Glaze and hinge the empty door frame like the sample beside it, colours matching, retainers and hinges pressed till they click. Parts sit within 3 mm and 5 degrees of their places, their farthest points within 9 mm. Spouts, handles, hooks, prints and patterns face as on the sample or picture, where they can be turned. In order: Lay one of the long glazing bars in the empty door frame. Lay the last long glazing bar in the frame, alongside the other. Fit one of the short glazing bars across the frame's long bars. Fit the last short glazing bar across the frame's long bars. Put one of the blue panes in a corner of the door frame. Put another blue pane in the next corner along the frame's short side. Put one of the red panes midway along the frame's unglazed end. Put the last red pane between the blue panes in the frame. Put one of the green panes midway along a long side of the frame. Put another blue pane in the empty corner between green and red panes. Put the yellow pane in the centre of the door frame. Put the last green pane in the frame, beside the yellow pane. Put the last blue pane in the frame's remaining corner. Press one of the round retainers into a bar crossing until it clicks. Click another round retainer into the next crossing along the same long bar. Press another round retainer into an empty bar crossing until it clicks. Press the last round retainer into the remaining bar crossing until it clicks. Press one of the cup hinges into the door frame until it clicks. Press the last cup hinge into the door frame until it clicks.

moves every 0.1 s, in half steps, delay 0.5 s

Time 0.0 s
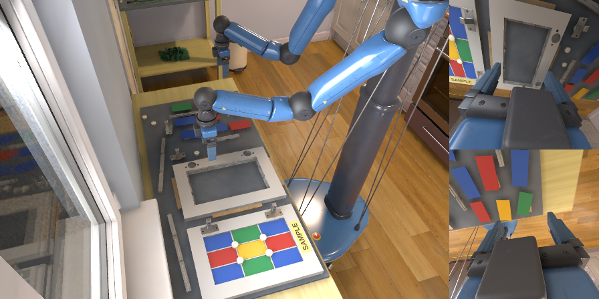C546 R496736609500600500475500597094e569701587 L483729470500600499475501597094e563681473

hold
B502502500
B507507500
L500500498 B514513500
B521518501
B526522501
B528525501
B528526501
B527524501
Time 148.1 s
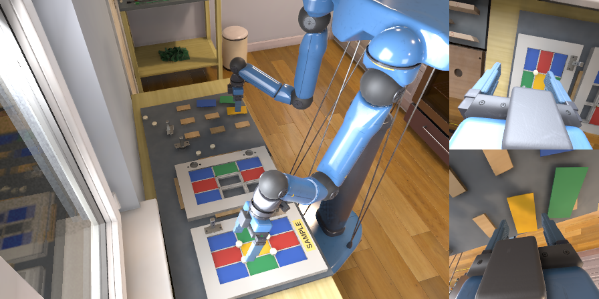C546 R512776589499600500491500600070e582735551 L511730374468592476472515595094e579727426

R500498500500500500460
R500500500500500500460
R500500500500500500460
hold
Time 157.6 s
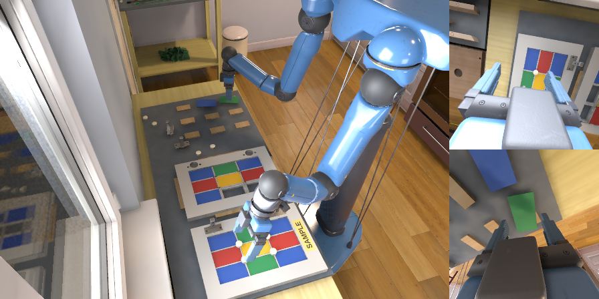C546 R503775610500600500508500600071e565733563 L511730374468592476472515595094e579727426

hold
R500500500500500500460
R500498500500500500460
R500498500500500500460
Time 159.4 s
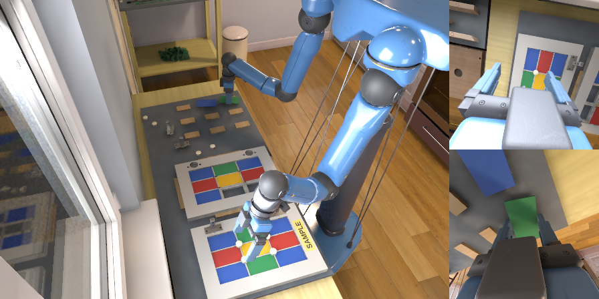C546 R503781610500600500509500600055e566733562 L511730374468592476472515595094e579727426

R502494369496492499500
R502496369495490497500
R503496371493490497500
R502496369494490499500
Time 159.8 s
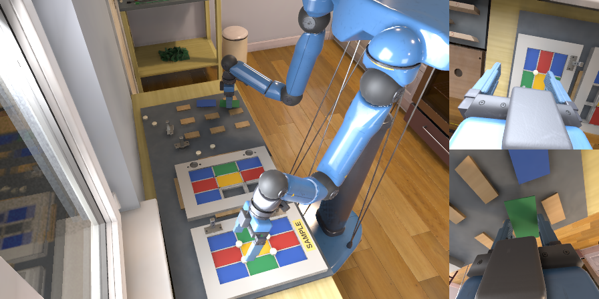C546 R503776592500600500506500600055e571734557 L511730374468592476472515595094e579727426

R502496369494490499500
R502494369493488497500
R502494369493488497500
R502494369494490499500
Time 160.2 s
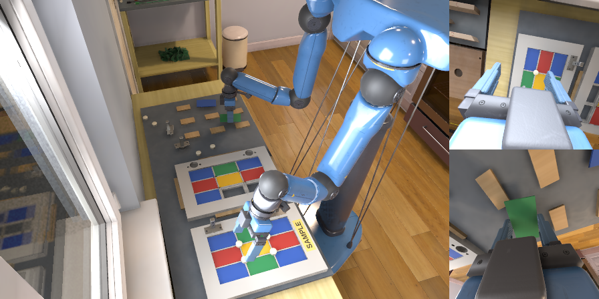C546 R504774563502600498499502600055e579735552 L511730374468592476472515595094e579727426

R502494367494490499500
R502494367494490499500
R502494367494490499500
R502494367493490497500
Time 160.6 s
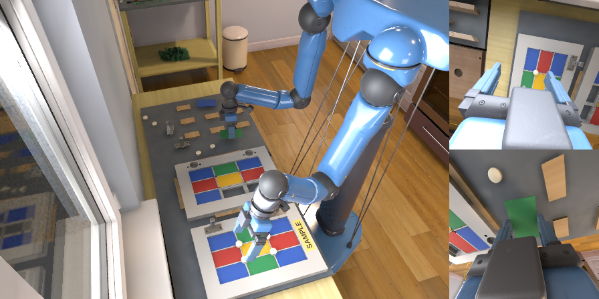C546 R505773535504600495490505599055e579735552 L511730374468592476472515595094e579727426

R500494367495490497500
R500494369496492499500
R500496369496492501500
R502500377496494501500
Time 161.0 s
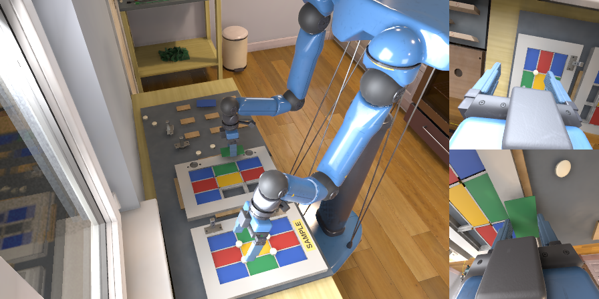C546 R505772506505600492483509598055e572734548 L511730374468592476472515595094e579727426

R502512410496496499500
R500524449
R498518480
R499504494
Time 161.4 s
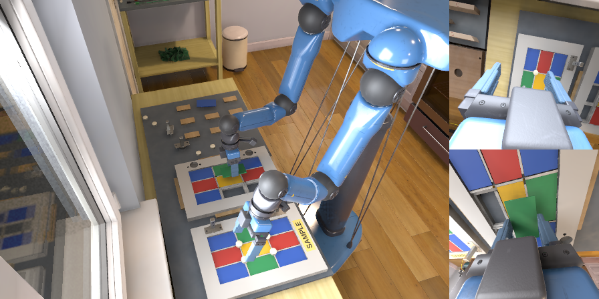C546 R506772481507599490477511597055e562732537 L511730374468592476472515595094e579727426

hold
hold
R500508500
R500514500
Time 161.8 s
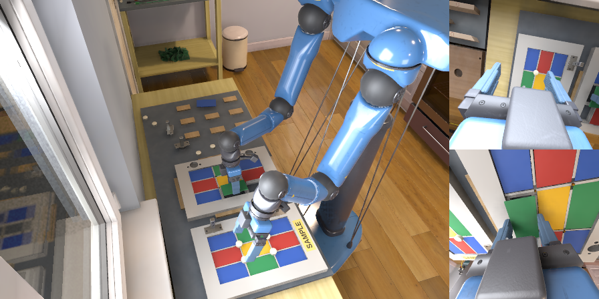C546 R506775461508599489474513596055e556728526 L511731374468592476472515595094e579727426

R500514500
R498508500498500500500
R496504503
R495500503500500502500
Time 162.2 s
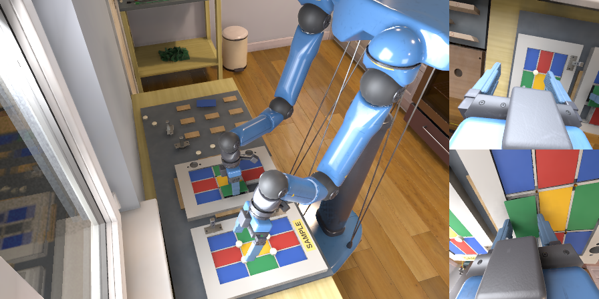C546 R506775461507599488474513596055e556727526 L511730374468592476472515595094e579727426

R496502503507500507500
R498504500512500510500
R498502500508500509500
hold
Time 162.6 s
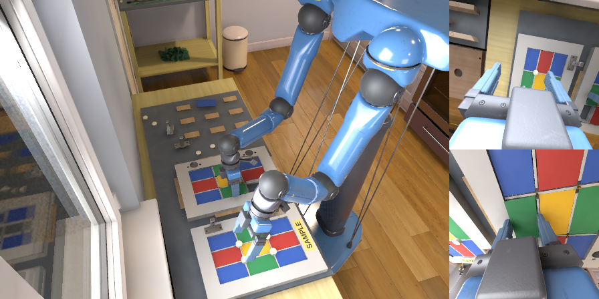C546 R506778461507599488474514595055e556728526 L511730374468592476472515595094e579727426

hold
R498500500500500500510
R498500500500500500506
hold
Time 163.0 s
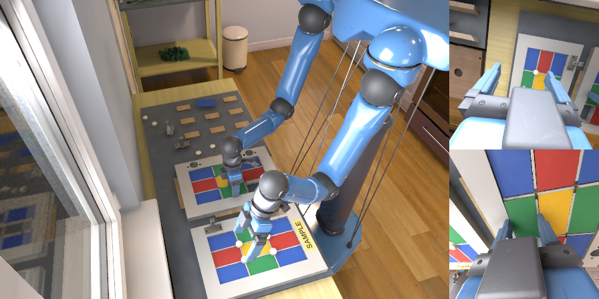C546 R506779461503600493473507596055e556727525 L511730374468592476472515595094e579727426

hold
hold
hold
R502500500
hold
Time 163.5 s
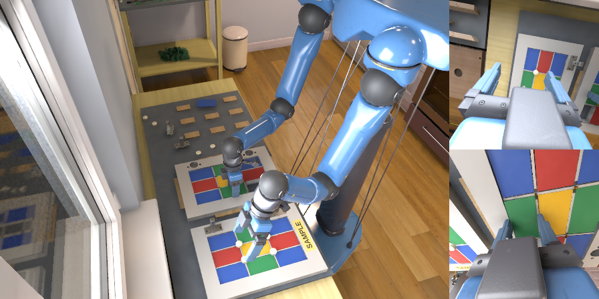C546 R506779461502600493473507596057e557727525 L511730374468592476472515595094e579727426

hold
hold
R498484511
R495470527500500500510
R486472564500502500500
